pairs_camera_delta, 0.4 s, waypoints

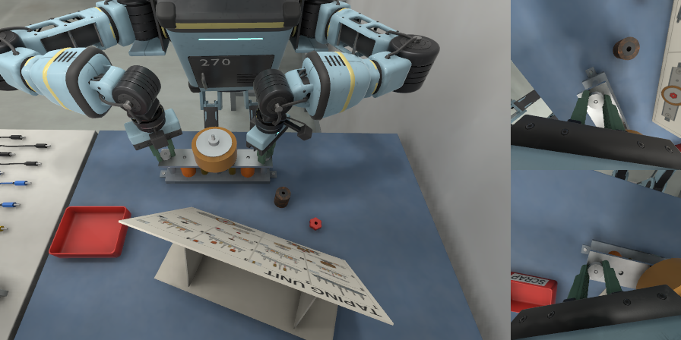R -237 -43 671, -4 54 84, 88 -38 28, 25. L 28 -40 682, -3 54 84, -61 66 -45, 25. Base. Camera 652, 4 -54 -84

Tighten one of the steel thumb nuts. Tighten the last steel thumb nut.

R: position x=-1 y=+0 z=+0 rotation rx=-1.9 ry=+25.6 rz=+41.0 grip=-25 | L: position x=+0 y=+0 z=+0 rotation rx=-1.7 ry=+25.1 rz=+39.2 grip=-25 | base forward=+0 left=+0 turn_left=+0.0
